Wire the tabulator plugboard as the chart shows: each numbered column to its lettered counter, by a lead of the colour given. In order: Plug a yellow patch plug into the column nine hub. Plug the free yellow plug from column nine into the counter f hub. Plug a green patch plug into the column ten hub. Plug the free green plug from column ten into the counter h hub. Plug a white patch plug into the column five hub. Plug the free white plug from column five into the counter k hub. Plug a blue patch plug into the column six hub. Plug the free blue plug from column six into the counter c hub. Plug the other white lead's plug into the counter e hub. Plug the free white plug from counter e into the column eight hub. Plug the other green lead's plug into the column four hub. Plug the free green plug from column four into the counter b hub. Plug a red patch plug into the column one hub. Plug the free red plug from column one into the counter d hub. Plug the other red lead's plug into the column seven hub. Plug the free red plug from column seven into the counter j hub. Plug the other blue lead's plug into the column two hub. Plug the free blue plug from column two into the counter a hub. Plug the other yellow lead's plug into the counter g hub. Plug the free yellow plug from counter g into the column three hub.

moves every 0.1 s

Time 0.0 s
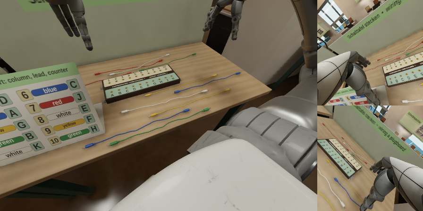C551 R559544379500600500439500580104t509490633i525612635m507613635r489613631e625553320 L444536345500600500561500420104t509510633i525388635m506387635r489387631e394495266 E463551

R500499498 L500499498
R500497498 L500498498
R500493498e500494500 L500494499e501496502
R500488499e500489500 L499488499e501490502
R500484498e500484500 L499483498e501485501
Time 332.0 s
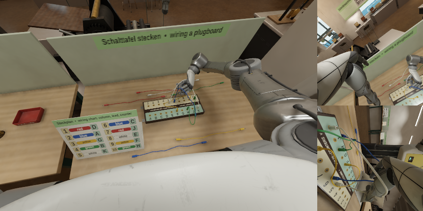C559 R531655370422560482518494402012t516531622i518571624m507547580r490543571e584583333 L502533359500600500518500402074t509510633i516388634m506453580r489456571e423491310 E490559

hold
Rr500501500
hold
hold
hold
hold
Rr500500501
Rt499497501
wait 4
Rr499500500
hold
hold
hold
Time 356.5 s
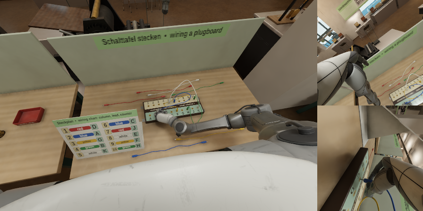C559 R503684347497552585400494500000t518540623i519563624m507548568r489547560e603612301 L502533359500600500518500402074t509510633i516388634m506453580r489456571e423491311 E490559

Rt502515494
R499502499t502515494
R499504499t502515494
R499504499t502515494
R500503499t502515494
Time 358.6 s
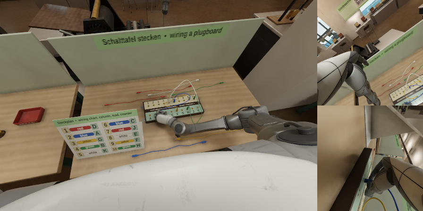C559 R503688348497552586400494501000t518540621i519563624m507548568r489547560e601614301 L502533360500600500518500402074t509510633i516388634m506453580r489456571e423492312 E490559

R500506497t503522491
R501503497t503522491
R501502498t503522491
R500503498t502522491e498499503
Rt502522491
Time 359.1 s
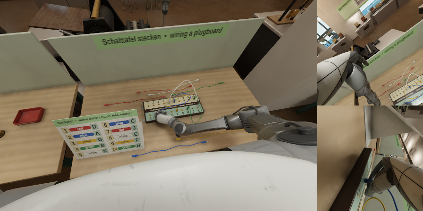C559 R503688348497552585400494500000t518541622i519563624m507548568r489547560e601614301 L502533359500600500518500402074t509510633i516388634m506453580r489456571e423491312 E490559

Rt503522491
Rt503522490
Rt502522490
Rt502522490
Rt502522491
Rt502522491
Rt502522491
Rt502522490
Rt502522490
Rt502522490
Rt502522491
Rt502522491
Rt502522491
Rt502522490
Rt502522490
Rt502522490
Rt502522491
Rt502522491
Rt502522491
Rt502522490
Rt502522490
Rt502522490
Rt502522491
Rt502522491
Rt502522491
Rt502522490
Rt502522490
Rt502522490
Rt502522491
Rt502522491
Rt502522491
Rt502522490
Rt502522490
Rt502522490
Rt502522491
Rt502522491
Rt502522491
Rt502522490
Rt502522490
Rt502522490
Rt502522491
Rt502522491
Rt502522491
R499499499500500500500t502522490
Rt502522490
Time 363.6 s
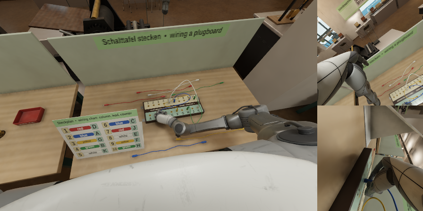C559 R503688348497552585400494501000t518541622i519563624m507548568r489547560e601614301 L502533359500600500518500402074t509510633i516388634m506453580r489456571e423491312 E490559

Rt502522490
Rt502522490
Rt502522490
R499499499t502522490
Rt502522490
Rt502522490
Rt502522490
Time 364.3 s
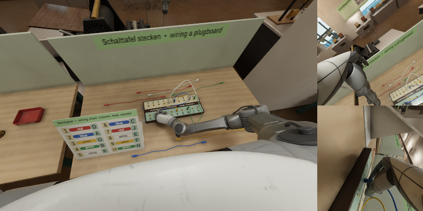C559 R503688348497552585400494500000t518541622i519563624m507548568r489547560e601614301 L502533359500600500518500402074t509510633i516388634m506453580r489456571e423491311 E490559

Rt501515494i503485492
Rt500503499i500496499
Rt500499500i500501500
hold
Rt500500499i500500499
Rt500500499i500500499
Rt500497500i500503500
Rt499492500i499507499m500499504r500498504
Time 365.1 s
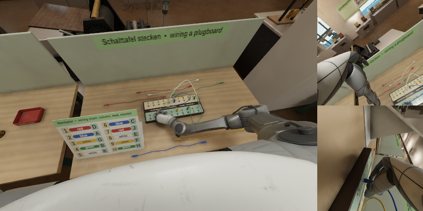C559 R503688348497552585400494500003t518537622i518566624m507548568r489547560e601614301 L502533359500600500518500402074t509510633i516388634m506453580r489456571e423491311 E490559

Rm500498508r501497507
Ri499503500m500498508r501497507
R500497497m500500507r500499506
R500489494t500500501i500499500r500500504
R500480492
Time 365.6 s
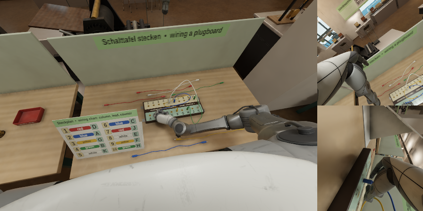C559 R503686347497552585400494500012t516530622i518572624m507547579r489543570e602613300 L502533359500600500518500402074t509510633i516388634m506453580r489456571e423491311 E490559

R499467492m500500502
R499457494500500500500r500500501e512483509
R496450501499501500500e510479516
R494451509496504500500e504479519
R492460517489510501500m500501500e495482522
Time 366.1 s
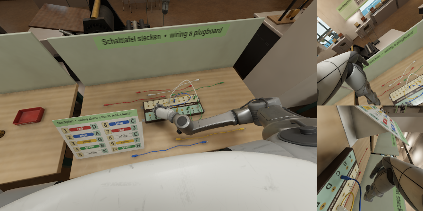C559 R502664347499555583400494503012t516531622i518571624m507546580r489543571e608604306 L502533359500600500518500402074t509510633i516388634m506453580r489456571e423491311 E490559

R491471523483515503500e487485525
R489479528479518504500
R489484532478519505500
R488488536478520507500
R488492539478520509500e478486524
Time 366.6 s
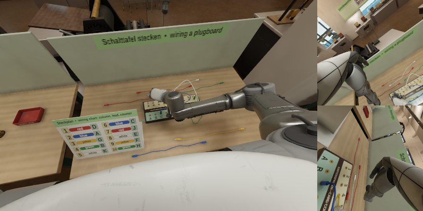C559 R498655362516582555407493537012t516531622i518571624m507547580r489543571e599597318 L502533359500600500518500402074t509510633i516388634m506453580r489456571e423491311 E490559

R488495540478520511500
R490499540479520512500
R491503537479520514500
R493507533481519515500
R495512529482519517500
